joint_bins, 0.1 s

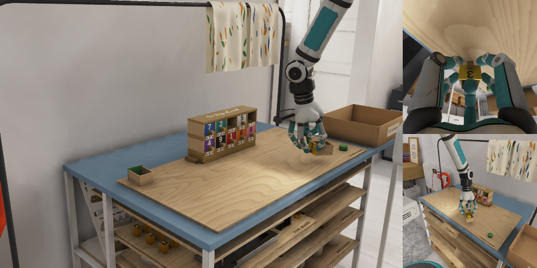R joints 19 34 118 -23 37 98, 447 -192 75, -18 -19 -97, -12 -97 21, 42, tips 0 -35 147, 32 -10 147, 19 25 147, 13 -17 93, -28 -11 147. Torso joints 655. Base. Camera 83 1043 487, 51 -80 -30, -84 -54 1

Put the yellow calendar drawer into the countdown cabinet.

127 125 129 123 125 108 44 128 128 128 128 128 128 128 128 128 128 128 128 128 128 128 128 128 128 128
